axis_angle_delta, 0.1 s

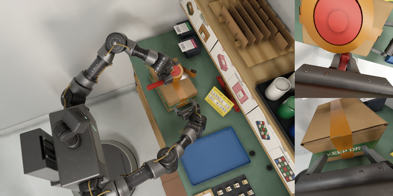R 671 139 79, -9 84 -54, 99 10 0, 110. L 585 265 206, 0 0 -100, 14 -99 0, 22. Base. Camera 312 -372 1535, 10 39 -91, 95 -30 -3

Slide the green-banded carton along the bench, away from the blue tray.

right position: -0.1 0.5 0.1; rotation: 0.82 -0.57 0.00 0.1
left position: 0.0 -0.7 0.1; rotation: 0.39 -0.92 0.00 0.5; gripper: 0.0
base: 0.0 0.0 0.0
